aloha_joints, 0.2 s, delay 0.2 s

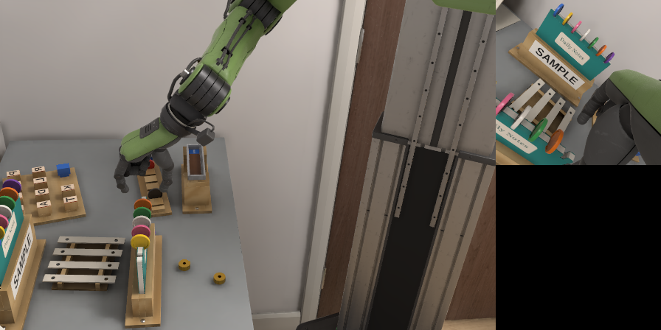R joints -17 40 103 -77 74, 352 -463 170, -8 -7 -99, 50 -87 2, 35, tips 15 12 124, 15 81 125, 7 43 73, -10 40 65. Torso joints 930. Base. Camera 1094 18 787, -78 -30 -54, -38 92 5
[-0.290, 0.705, 1.804, -1.338, 1.284, 0.36, 0.015, 0.012, 0.124, 0.015, 0.081, 0.125, 0.007, 0.043, 0.073, -0.010, 0.040, 0.065, 0.930, 0.000, 0.000, 0.000]

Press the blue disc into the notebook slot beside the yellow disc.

[-0.651, 0.927, 1.796, -1.039, 1.591, 0.37, 0.015, 0.012, 0.124, 0.015, 0.081, 0.125, 0.006, 0.044, 0.074, -0.010, 0.040, 0.066, 0.930, 0.000, 0.000, 0.000]
